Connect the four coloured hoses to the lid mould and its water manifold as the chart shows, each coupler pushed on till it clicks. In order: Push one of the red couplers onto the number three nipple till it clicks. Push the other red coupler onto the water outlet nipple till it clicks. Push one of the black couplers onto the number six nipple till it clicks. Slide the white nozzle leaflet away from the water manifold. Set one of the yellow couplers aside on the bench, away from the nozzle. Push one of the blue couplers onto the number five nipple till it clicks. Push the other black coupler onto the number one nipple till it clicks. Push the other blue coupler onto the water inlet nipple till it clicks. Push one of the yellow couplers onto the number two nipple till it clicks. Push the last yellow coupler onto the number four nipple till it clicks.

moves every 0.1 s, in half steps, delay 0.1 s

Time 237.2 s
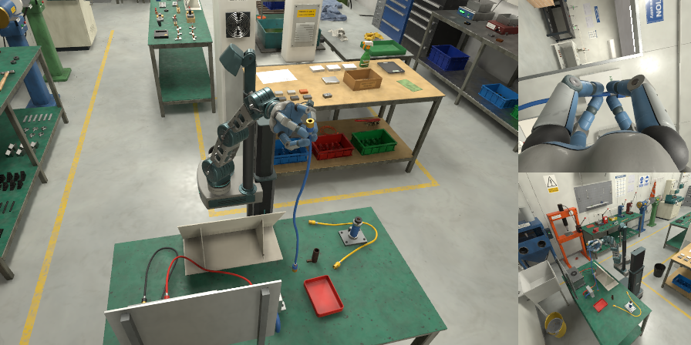C541 R535629436545488411424443469013t500485654i517500656m500518656r483500656e480692530

R504546509509498502500
R503570512514498505500
R508592517518498508500
R509608518520496507500
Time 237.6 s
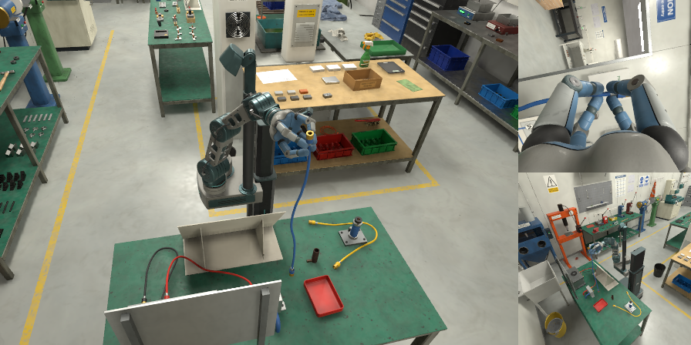C541 R536641438546496411426443464013t500485654i517500656m500518656r483500656e472690535

R506616515523496509500
R499616513525498510500
R491616506526500514500
R484614500527500516500
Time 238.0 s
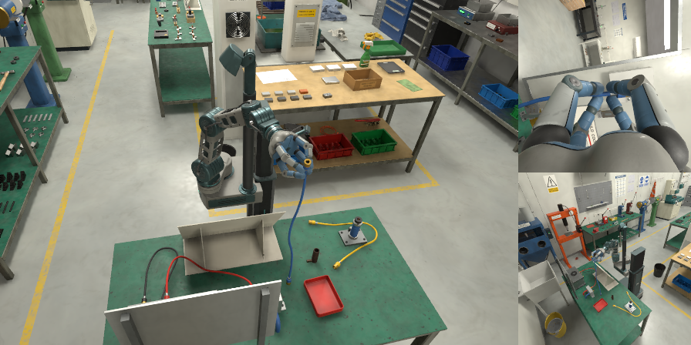C541 R537666441547513413430445454013t500485654i517500656m500518656r483500656e461688541

R471614493527502518500
R464614488525504519500
R462612487526504521500
R459612483526504521500
